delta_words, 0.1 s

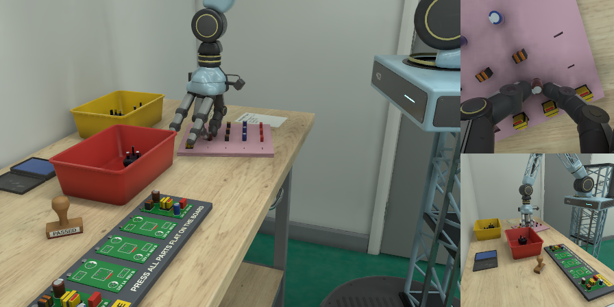R -59 390 1094, -3 100 -5, -53 -5 -84, 12, tips 0 -19 176, 30 121 161, 0 17 179, -30 125 157. Camera 431, 0 39 92, 100 0 0

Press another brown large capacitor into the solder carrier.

R up 8 close 12t500504498i500498501m500493497r500493506
